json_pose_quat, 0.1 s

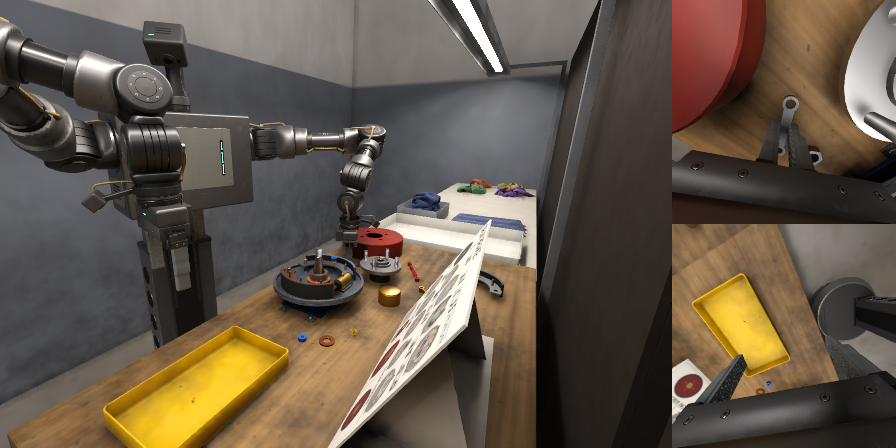R 477 -206 190, 0 0 -100, -100 0 0, 110. L 383 368 14, 0 0 -100, 68 -73 0, 13. Base. Camera 1037 -368 425, -67 69 -27, 71 70 2
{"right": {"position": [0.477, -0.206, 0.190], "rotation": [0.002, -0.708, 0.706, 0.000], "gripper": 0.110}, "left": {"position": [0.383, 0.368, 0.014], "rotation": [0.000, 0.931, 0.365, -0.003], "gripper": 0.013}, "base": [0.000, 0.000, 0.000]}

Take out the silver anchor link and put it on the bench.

{"right": {"position": [0.477, -0.188, 0.186], "rotation": [0.001, -0.743, 0.670, 0.001], "gripper": 0.070}, "left": {"position": [0.384, 0.368, 0.014], "gripper": 0.024}}
